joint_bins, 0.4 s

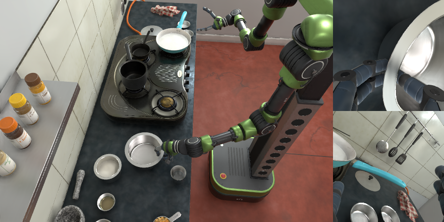R joints 79 11 77 66 -94 -42, 403 -665 134, 97 -24 5, -21 -70 68, 126, tips 0 -75 145, 12 74 147, -12 74 147. L joints 23 0 87 58 -37 115, 594 336 -14, 47 -8 -88, 87 -16 47, 0, tips 0 9 145, 12 -7 146, -12 -7 146. Torso joints 766. Camera 499 973 1226, 6 -60 -80, -100 -9 0

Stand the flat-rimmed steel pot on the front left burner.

128 128 128 128 128 128 255 128 128 128 128 128 128 128 128 128 128 126 158 101 112 163 0 128 129 129 128 128 128 128 128 128 128
